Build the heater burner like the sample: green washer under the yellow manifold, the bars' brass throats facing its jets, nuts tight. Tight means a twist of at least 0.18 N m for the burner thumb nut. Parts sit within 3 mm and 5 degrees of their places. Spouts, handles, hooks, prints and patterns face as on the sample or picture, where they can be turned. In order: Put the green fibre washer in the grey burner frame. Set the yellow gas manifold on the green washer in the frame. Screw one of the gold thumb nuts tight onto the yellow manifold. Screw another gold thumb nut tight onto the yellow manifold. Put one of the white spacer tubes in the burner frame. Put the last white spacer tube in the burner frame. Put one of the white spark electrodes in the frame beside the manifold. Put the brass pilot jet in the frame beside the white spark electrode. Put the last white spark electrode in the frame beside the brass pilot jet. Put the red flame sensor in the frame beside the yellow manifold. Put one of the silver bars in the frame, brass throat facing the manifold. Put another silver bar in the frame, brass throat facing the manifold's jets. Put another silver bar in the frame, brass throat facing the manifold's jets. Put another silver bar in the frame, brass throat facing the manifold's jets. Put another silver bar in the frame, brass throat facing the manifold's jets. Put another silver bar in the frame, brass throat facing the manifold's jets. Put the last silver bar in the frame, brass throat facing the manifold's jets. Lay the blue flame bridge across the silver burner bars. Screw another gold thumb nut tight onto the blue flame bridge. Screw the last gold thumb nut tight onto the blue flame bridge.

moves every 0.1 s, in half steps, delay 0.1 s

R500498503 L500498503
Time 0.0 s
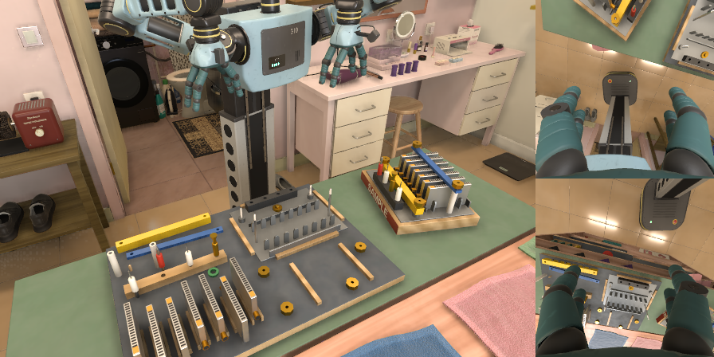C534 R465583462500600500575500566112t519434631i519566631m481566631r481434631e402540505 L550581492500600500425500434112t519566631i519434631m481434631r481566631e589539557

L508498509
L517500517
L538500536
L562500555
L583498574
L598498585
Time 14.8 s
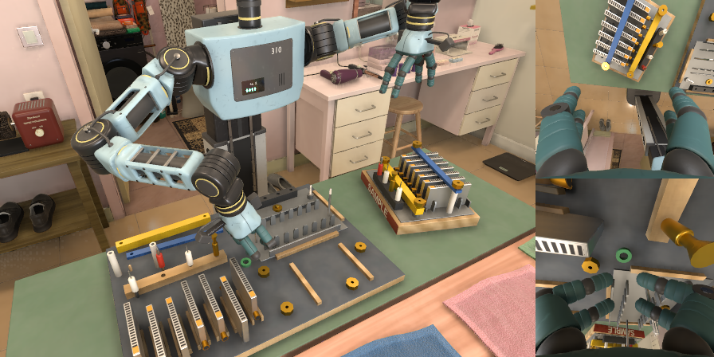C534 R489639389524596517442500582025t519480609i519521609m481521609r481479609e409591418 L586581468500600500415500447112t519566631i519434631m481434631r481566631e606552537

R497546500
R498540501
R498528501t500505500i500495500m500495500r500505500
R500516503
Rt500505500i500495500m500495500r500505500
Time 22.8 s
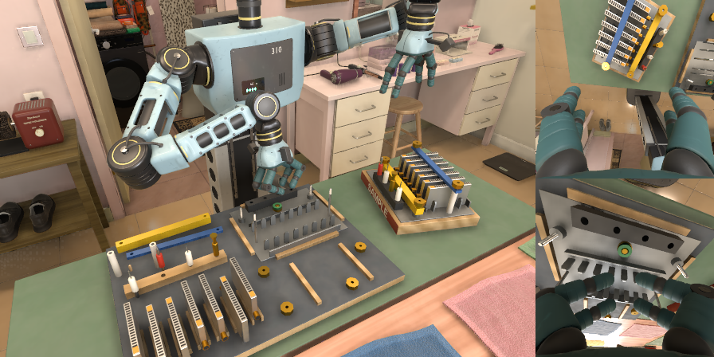C534 R506632427520596478573500568027t519478614i519521613m481521613r481479613e426601416 L586581468500600500415500447112t519566631i519434631m481434631r481566631e606552537

Rt500463518i500540518m500540519r500460519
Rt500465509i500535510m500535510r500465510
Ri500521503m500521503
Ri500511500m500511500r500489500
Rr500495500
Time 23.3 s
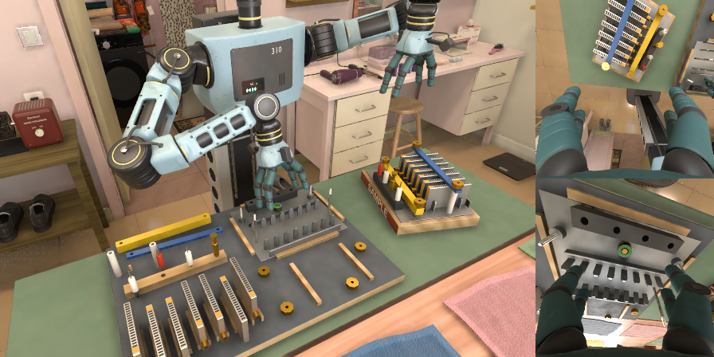C534 R506632427520596478573500568111t519435631i519562631m481562632r481438631e426601416 L586581468500600500415500447112t519566631i519434631m481434631r481566631e606552537

hold
R498494501
R498482501
R496462501
R492438499501496502500
R473430489501488504500t500512500i500488500m500488500r500512500
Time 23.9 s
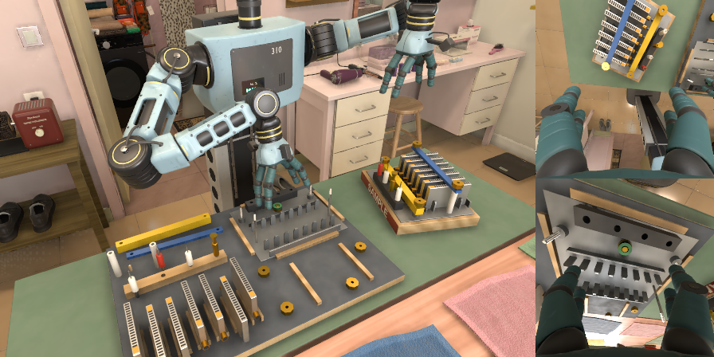C534 R506629427520596478573500568112t519434631i519566631m481566631r481434631e427599415 L586581468500600500415500447112t519566631i519434631m481434631r481566631e606552537

R445440475501472510500
R413466461500458516500t500510499i500489499m500490499r500510499
R386496452500446518500t500510499i500490499m500491499r500509499e366436534
R371516446500438521500t500511500i500489500m500490500r500510500
R365524449502434522500t500512500i500488500m500489500r500512500
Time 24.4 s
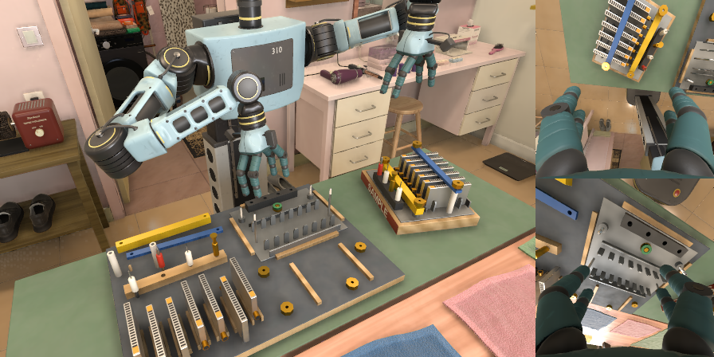C534 R490620420516597483552506585085t519450631i519551631m481552631r481448631e406588418 L586581468500600500415500447112t519566631i519434631m481434631r481566631e606552538

R363526456502434522500t500512500i500488500m500489500r500512500
R361526462504434520500t500512500i500488500m500489500r500511500
R361526471503434519500t500512500i500488500m500489500r500511500
R359526478504434517500t500512500i500488500m500489500r500512500
R358526486506436516500t500512500i500488500m500488500r500512500e456394600
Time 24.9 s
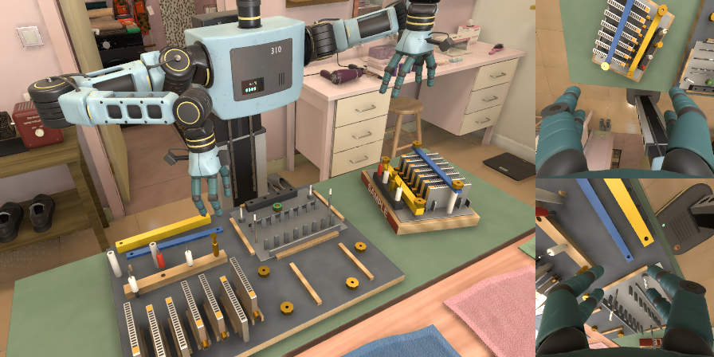C534 R461626410508599492504508600049t519469631i519534631m481536632r481464631e382563438 L586581468500600500415500447112t519566631i519434631m481434631r481566631e606552537

R358524489507438515500t500505500i500489500m500488500r500512500e471414593
R369524493507442512500t500504500i500495500m500494500r500506500
R388526495506450510500t500502500i500496500m500494500r500506500
R419530497504462507500t500504499i500496499m500495499r500504499
R453530500502478506500t500507498i500490497m500490497r500509497
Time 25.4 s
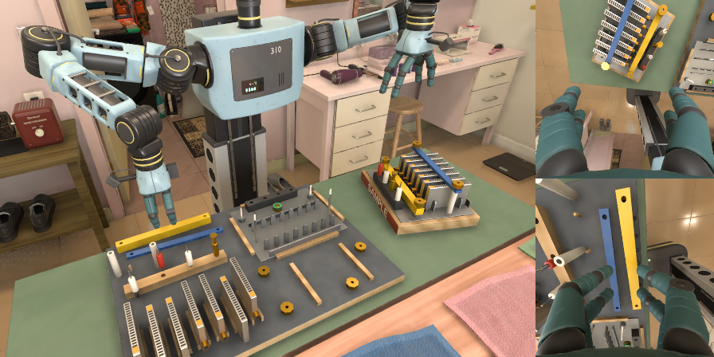C534 R435632407502600498464502593029t519478631i519523631m481525632r481476631e378550453 L586581468500600500415500447112t519566631i519434631m481434631r481566631e606552537

R478526502t500500501i500499500m500498500r500501500
Rt500498501
Rm500503501
R501500502500500500500
hold
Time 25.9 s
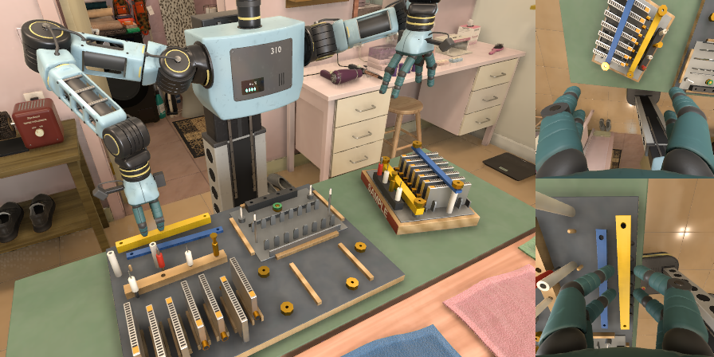C534 R428637407500600500455500589026t519479631i519521631m481521631r481479631e378548454 L586581468500600500415500447112t519566631i519434631m481434631r481566631e606552537

hold
R501508502
R501518502
R503526503
R501528504
R500524503
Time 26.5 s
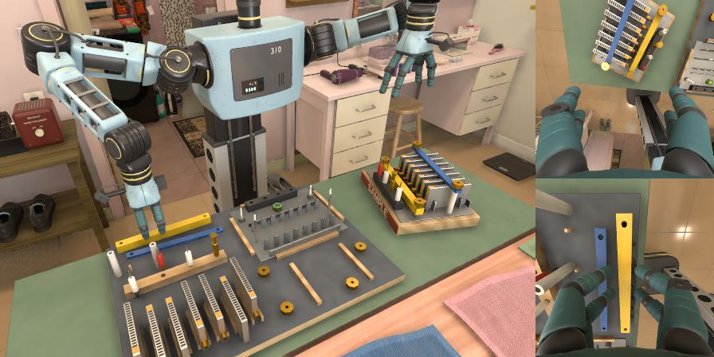C534 R429640407500600500455500589026t519479631i519521631m481521631r481479631e378550452 L586581468500600500415500447112t519566631i519434631m481434631r481566631e606552537

R500518503t500506500i500495500m500495500r500505500
R501510502
R500506503t500506500i500495500m500495500r500506500
Rt500506500i500495500m500495500r500506500
Rt500502499i500499499m500499499r500502499
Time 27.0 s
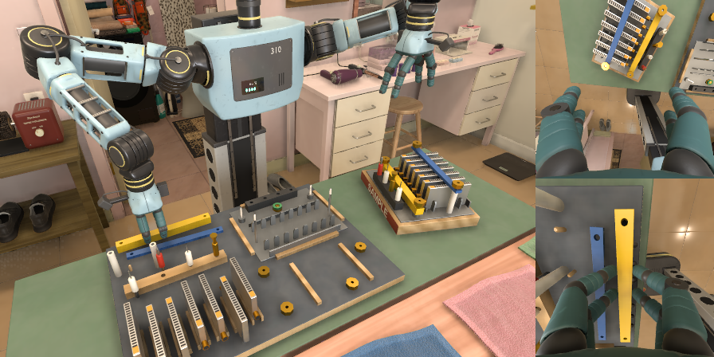C534 R429643407500600500455500589017t519484632i519517631m481517631r481483631e378551450 L586581468500600500415500447112t519566631i519434631m481434631r481566631e606552537

Rt500507497i500490496m500490496r500510496
Rt500512494i500481492m500482492r500518492
R498500501t500515493i500476489m500477490r500523489
hold
R498494501r500521490
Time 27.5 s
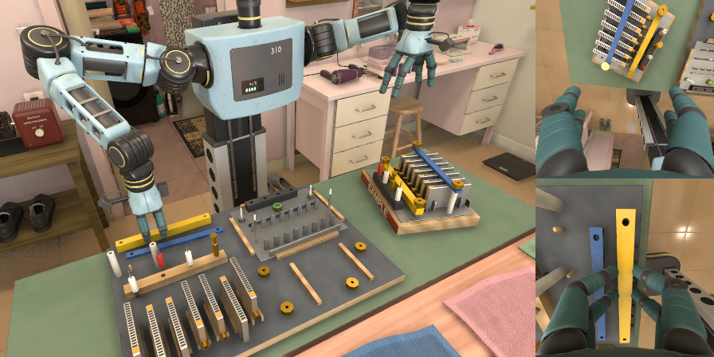C534 R429643407500600500455500589014t519486630i519516631m481515631r481486631e378551450 L586581468500600500415500447112t519566631i519434631m481434631r481566631e606552537

R500486503
R501476502
R501464502
R500442503
R503422503500498500500
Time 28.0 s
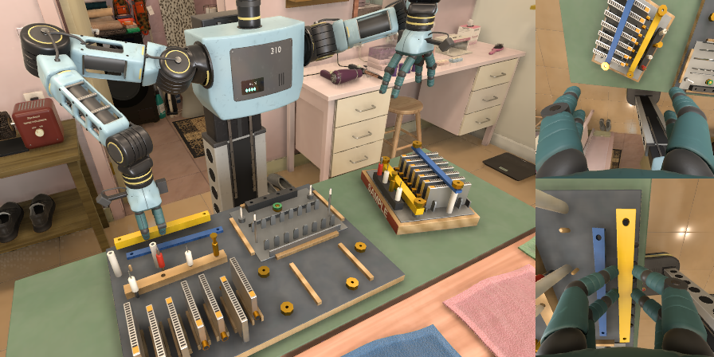C534 R429640407500600500455500589014t519486630i519516631m481515631r481486631e378550452 L586581468500600500415500447112t519566631i519434631m481434631r481566631e606552537

R509408505500490500500
R522410508500474500500
R551428514500444500500e497518490
R579452520502414499500
R602472524502390499500
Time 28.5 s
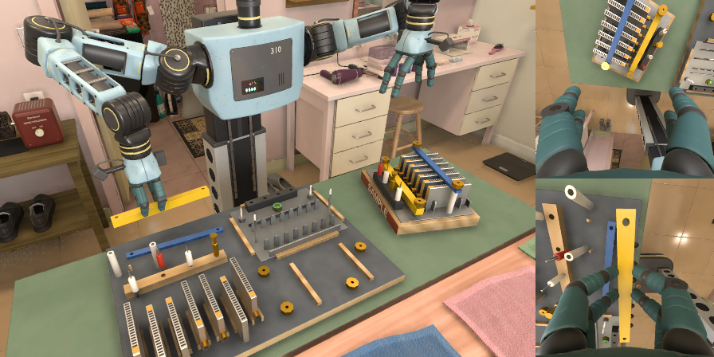C534 R432623408499600499443500582014t519486630i519516631m481515631r481486631e377547457 L586581468500600500415500447112t519566631i519434631m481434631r481566631e606552537

R611484527502378499500
R614488530500372500500
R614490533500372500500
R613490535500372497500
R615488537500374497500e603626393
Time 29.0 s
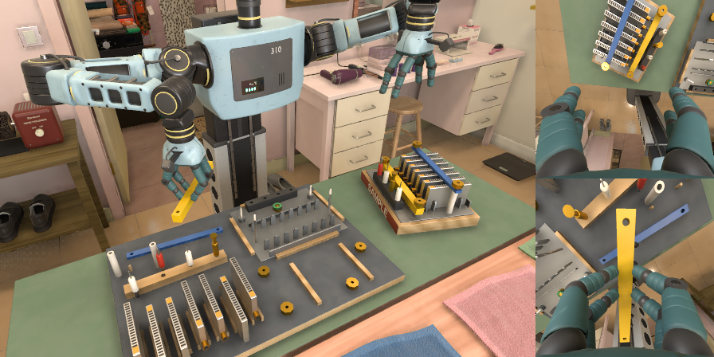C534 R456618414499600500400499506014t519486630i519516631m481515631r481486631e383565436 L586581468500600500415500447112t519566631i519434631m481434631r481566631e606552537

R614488540502372499500e616600402
R614488543500372500500e627554412
R614488545500372500500e620506422
R612488547499372498500e616472433
R611488545502372499500e616456445
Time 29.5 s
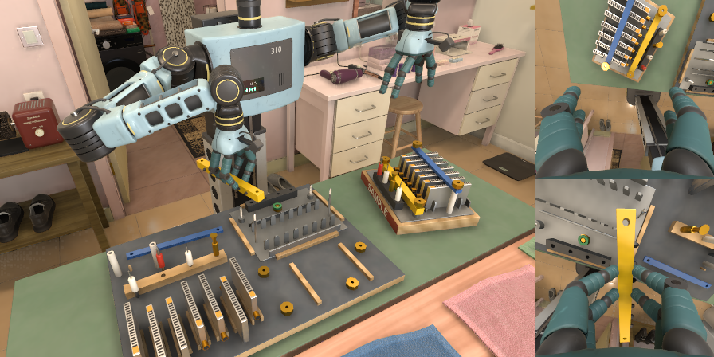C534 R483616424499600500446499416014t519486630i519516631m481515631r481486631e413582413 L586581468500600500415500447112t519566631i519434631m481434631r481566631e606552537

R607492543502374499500e616462458
R602504540502382499500e612470471
R588522536500396497500e596484484
R564548527500426497500
R535568517502456499500
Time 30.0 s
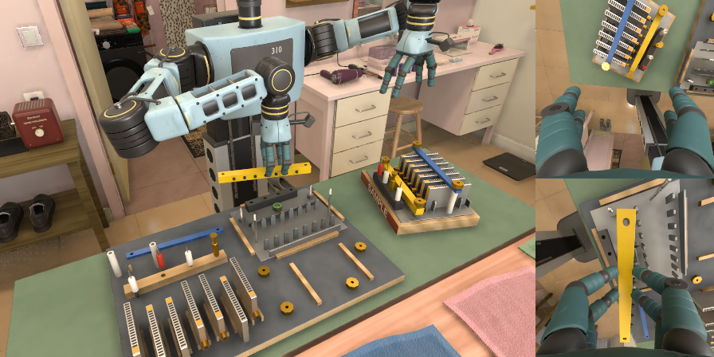C534 R505617432499600499532499405014t519486630i519516631m481515631r481486631e436576407 L586581468500600500415500447112t519566631i519434631m481434631r481566631e606552537

R514568507503480497500
R503554503
R497530503
R497512503
Rt500513495m500478489
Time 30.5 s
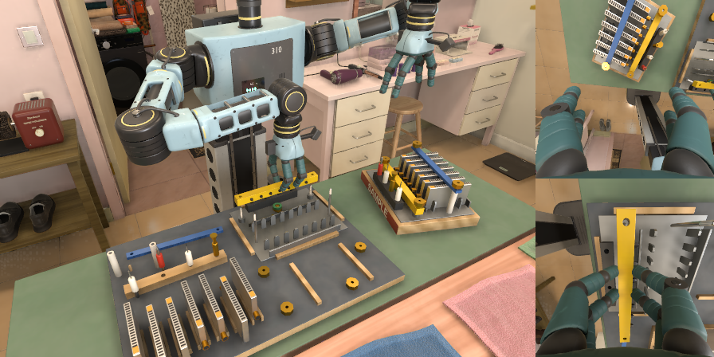C534 R508629434500600500545500411014t519486630i519516631m481515631r481486631e437581408 L586581468500600500415500447112t519566631i519434631m481434631r481566631e606552538

R498500501
hold
hold
R497502503498498501500
R497508503
R497514503
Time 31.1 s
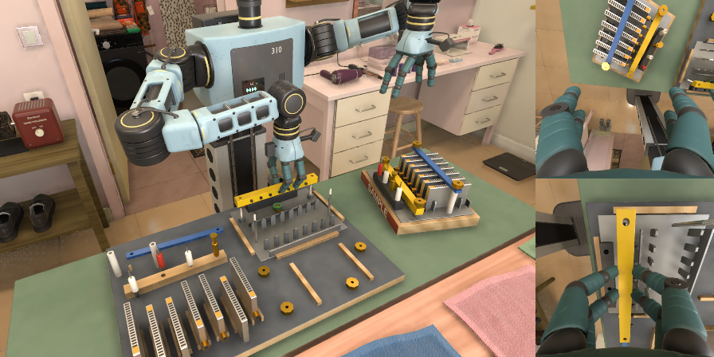C534 R508630434499600500545500411014t519486631i519516631m481515631r481486631e437581408 L586581468500600500415500447112t519566631i519434631m481434631r481566631e606552538

R497516503
R498518501
R498518501
R498526501
R496532501
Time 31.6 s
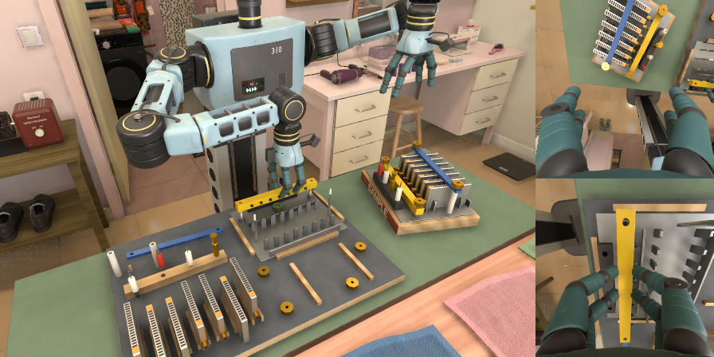C534 R508634434499600500545500411014t519486631i519516631m481515631r481485631e437583408 L586581468500600500415500447112t519566631i519434631m481434631r481566631e606552538

R497532503
R497526500
R498516501
R498508501
hold
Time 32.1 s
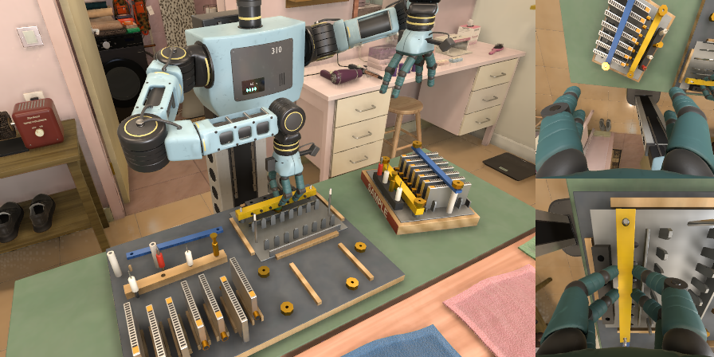C534 R508639434499600500545500411014t519486631i519516631m481515631r481485631e436585408 L586581468500600500415500447112t519566631i519434631m481434631r481566631e606552538

hold
R498500501t500510496i500483493m500483493r500516493
R498498501t500503499i500494498m500494498r500506498
R498496501t500499500i500501500m500501500r500499500
R498492501t500497500i500503500m500503500r500497500
R498482501t500497500i500504500m500503500r500497500
R498468501
R496444498500498500500t500498500i500501500r500498500
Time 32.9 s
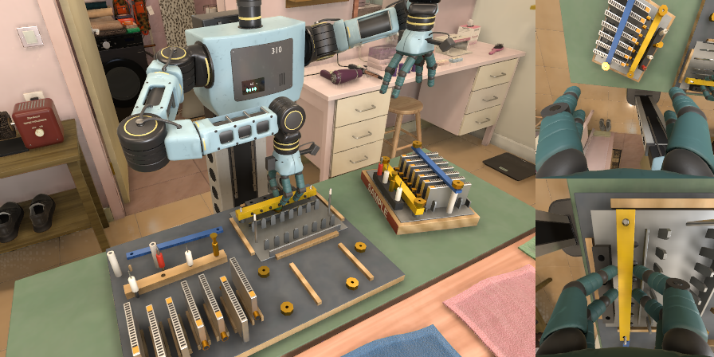C534 R508638434499600500545500411021t519482631i519519631m481518631r481482631e437584408 L586581468500600500415500447112t519566631i519434631m481434631r481566631e606552538

R493424488t500495500i500503500m500504500r500495500
R485418460498496501500i500503500m500504500
R474426428497494503500
R464446395498490504500
R457464374498488504500t500499500
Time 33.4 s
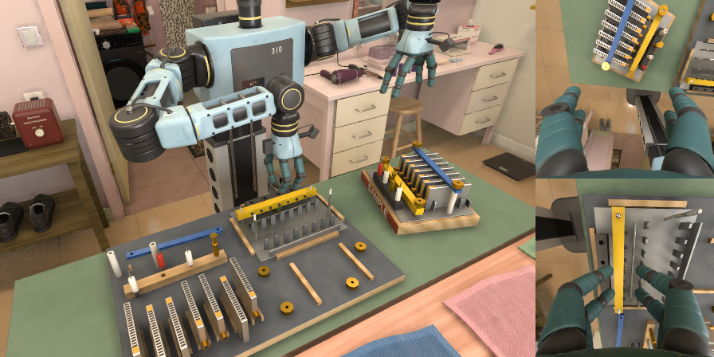C534 R506623426499600499548499412029t519477631i519523631m481523631r481477631e431577407 L586581469500600500415500447112t519566631i519434631m481434631r481566631e606552538

R454476361497488505500
R451480358495488504500
R452480355494488505500
R451482358494486505500
R456494370495488507500
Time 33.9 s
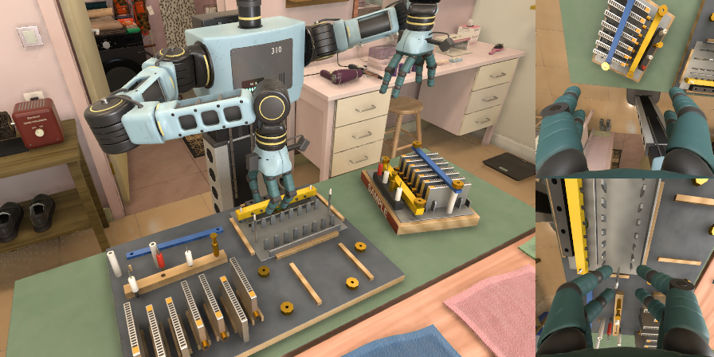C534 R497618398496600497555500417030t519477631i519523631m481523631r481477631e424574408 L586581468500600500415500447112t519566631i519434631m481434631r481566631e606552538

R460514384497490505500
R472544417495492504500
R482570450
R492586478
R495590494
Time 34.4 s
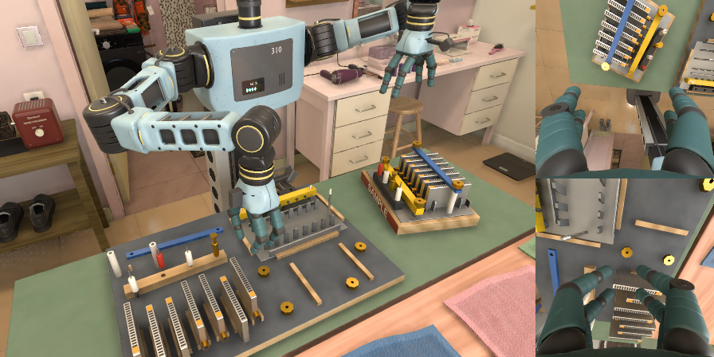C534 R491622375494600496561500421030t519477631i519523631m481523631r481477631e424575409 L586581468500600500415500447112t519566631i519434631m481434631r481566631e606552538

R497574500
R498554501
R500528503
R500512503
hold
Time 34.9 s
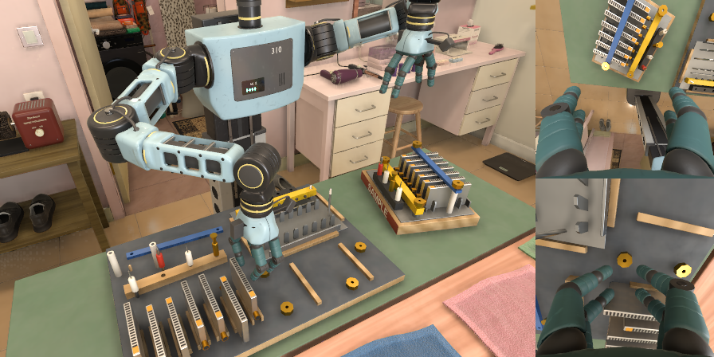C534 R490637374493600495561500421030t519477631i519523631m481523631r481477631e424580409 L586581468500600500415500447112t519566631i519434631m481434631r481566631e606552538

hold
hold
R501504502500492500500
R503512500500484500500
R503524500500484500500
R501530502500490500500
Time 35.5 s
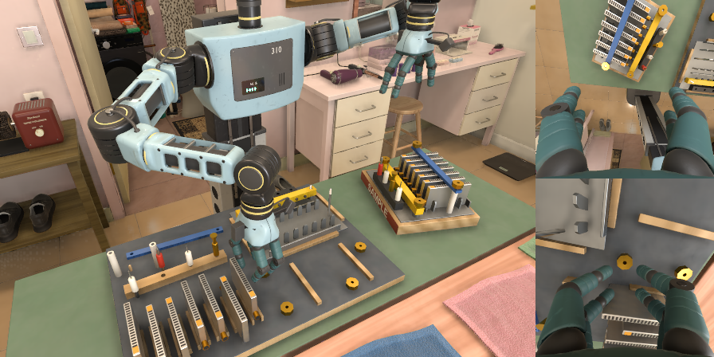C534 R491639374494600494566500425030t519477631i519523631m481523631r481477631e424580409 L586581468500600500415500447112t519566631i519434631m481434631r481566631e606552538

R498530501
R498522501500498500500t500505500i500494500m500494500r500505500
R498514501t500510500i500490500m500490500
Rt500505500i500495500m500495500r500505500
Rt500502500m500495500r500505500
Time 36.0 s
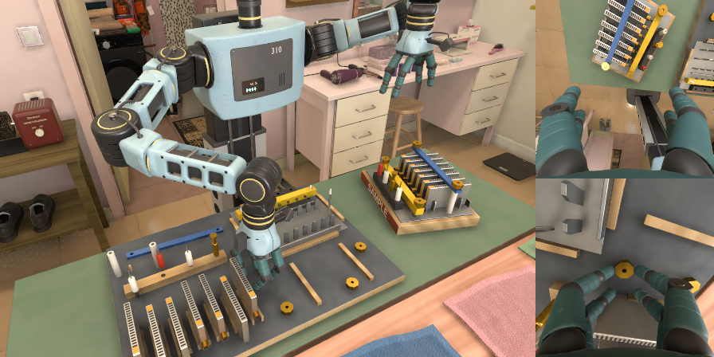C534 R491644374494600494568500427022t519481631i519519631m481519631r481480631e425582409 L586581468500600500415500447112t519566631i519434631m481434631r481566631e606552538

R498502501t500499500i500501500m500497500r500505500
Rt500502500i500497500m500499500r500501500
Rt500507498i500490497m500493497r500507497
Rt500512496i500482493m500486494r500513494
Rt500514494i500479491m500483492r500517492
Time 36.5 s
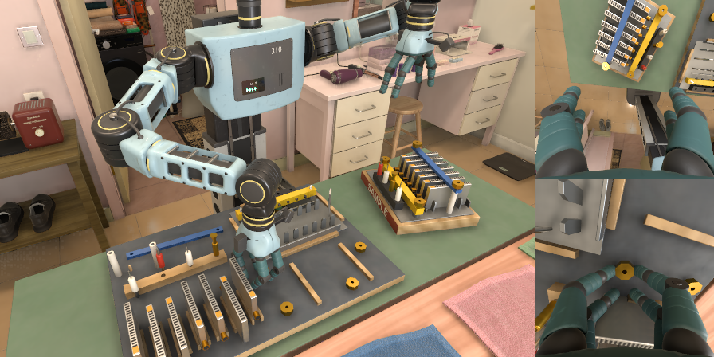C534 R491645374494600494568500427019t519483631i519518631m481512630r481487630e425582409 L586581468500600500415500447112t519566631i519434631m481434631r481566631e606552538

R500496503r500512495
R500490503t500514495i500478491r500509496
R500476503t500513495m500491496
R498460501
R498436504
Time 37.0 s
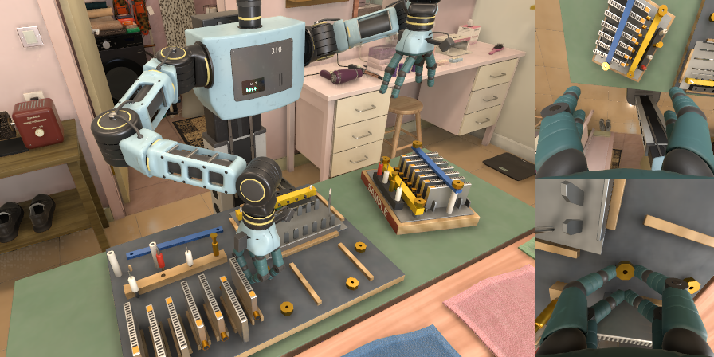C534 R491643374494600494568500427018t519484631i519518631m481505627r481493627e425582409 L586581468500600500415500447112t519566631i519434631m481434631r481566631e606552538

R503418510500496500500
R514414530500488500500e503464495
R529424554500478500500e510470494
R548448588500464500500
R564472613503452500500
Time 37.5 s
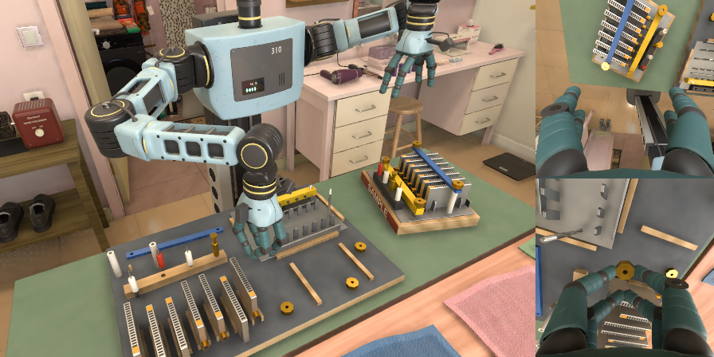C534 R493628378495600493572499431018t519484631i519518631m481505627r481493627e424576409 L586581468500600500415500447112t519566631i519434631m481434631r481566631e606552538

R574486631503444500500
R577494639503440500500
R580496642502440499500
R581496643502440499500
R580496645502440499500
